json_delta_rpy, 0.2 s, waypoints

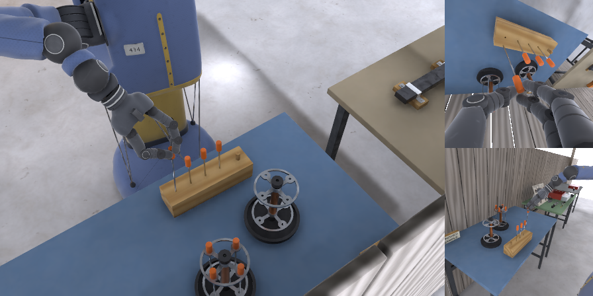R 692 -82 291, 40 49 -77, -47 84 28, 2, tips 0 -14 176, 15 16 179, -15 6 176. Base. Camera 1383 -193 1214, -56 20 -80, 36 93 -1

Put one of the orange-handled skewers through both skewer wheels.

{"arm": {"position": {"x": 26.8, "y": 25.7, "z": 23.3}, "rotation": {"roll": -0.3, "pitch": 0.8, "yaw": 4.6}, "grip": 0.00, "thumb": {"thumb_x": 0.0, "thumb_y": 4.5, "thumb_z": -1.0}, "index": {"index_x": 0.0, "index_y": -7.5, "index_z": -2.6}, "middle": {"middle_x": 0.0, "middle_y": 0.6, "middle_z": -0.2}}, "base": {"forward": 0.0, "left": -0.1, "turn_left": 0.0}}
